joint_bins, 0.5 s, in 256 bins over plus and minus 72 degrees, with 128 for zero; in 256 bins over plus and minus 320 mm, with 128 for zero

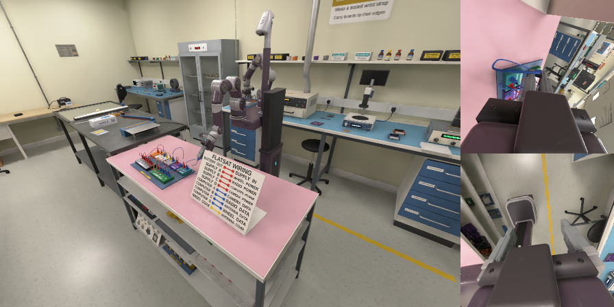R joints 19 -19 44 110 0 45 -19, 309 -273 312, 0 0 -100, 0 -100 0, 94. L joints 97 22 56 101 -12 -50 97, 43 623 160, 7 78 -63, -6 63 77, 12. Torso joints 860. Base. Camera -843 1335 773, 58 -67 -47, -77 -64 -3

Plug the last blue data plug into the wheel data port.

128 128 128 128 128 128 128 255 134 137 121 118 74 128 116 0 128 128 128 128
